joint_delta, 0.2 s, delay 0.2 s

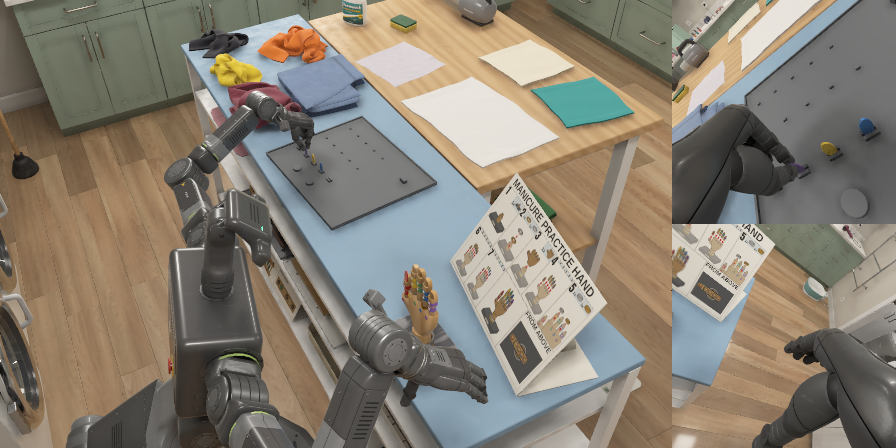R joints 157 69 -87 94 -82 108 -154, 411 -399 323, 0 0 -100, 100 0 0, 96, tips 15 -12 123, 21 106 124, 4 106 125, -13 107 122, -28 104 102. L joints 139 104 -102 79 84 -69 -10, 393 713 49, 8 2 -100, -95 -29 -9, 0, tips 15 -38 125, 17 -51 125, 6 -44 73, -10 -41 65, -22 -39 59. Torso joints 145. Base. Camera 146 -986 1296, 14 72 -68, 97 -24 -5

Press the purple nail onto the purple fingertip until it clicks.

Rt500500500 L501490530502493469509501t501486496i502508497m500500495r500500496l501498496 B500500500
